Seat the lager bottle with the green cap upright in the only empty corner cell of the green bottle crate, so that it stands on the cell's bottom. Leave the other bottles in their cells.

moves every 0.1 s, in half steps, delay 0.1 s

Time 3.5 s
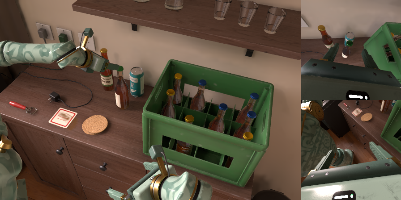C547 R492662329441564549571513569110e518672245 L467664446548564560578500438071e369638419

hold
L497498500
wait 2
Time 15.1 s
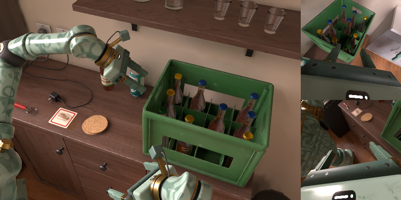C547 R492662329441564549571513569110e518672245 L501644399576565496494500400061e394633420

hold
hold
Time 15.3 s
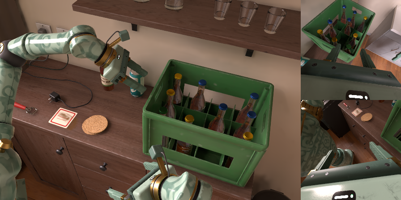C547 R492662329441564549571513569110e518672245 L501644399576565496495500400061e394633420

hold
hold
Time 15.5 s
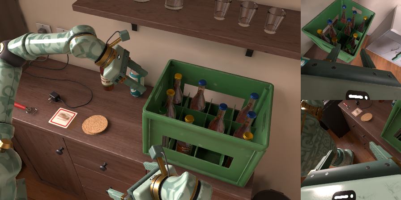C547 R492662329441564549571513569110e518672245 L501644399576565496494500400061e394633420

hold
hold
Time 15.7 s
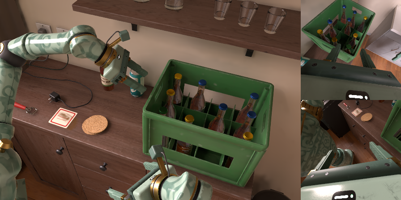C547 R492662329441564549571513569110e518672245 L501644399576565496494500400061e394633420

done
